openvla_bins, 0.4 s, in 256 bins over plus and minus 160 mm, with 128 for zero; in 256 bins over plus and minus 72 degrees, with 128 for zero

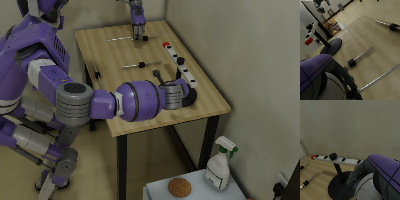R 55 -39 1296, -45 10 89, 83 -33 45, 39, tips 15 20 125, 21 74 126, 4 74 125, -12 75 122. L -70 -319 1790, -4 76 65, -31 -63 72, 15, tips 15 -30 124, 24 -60 125, 5 -60 125, -10 -41 59. Base. Camera 997, 5 -76 -65

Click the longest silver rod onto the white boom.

128 128 128 128 128 128 105 128 128 128 128 128 128 128 128 128 128 128 128 161 119 61 128 127 128 1 128 128 128 128 128 128 128 128 128 128 128 127 128 128 128
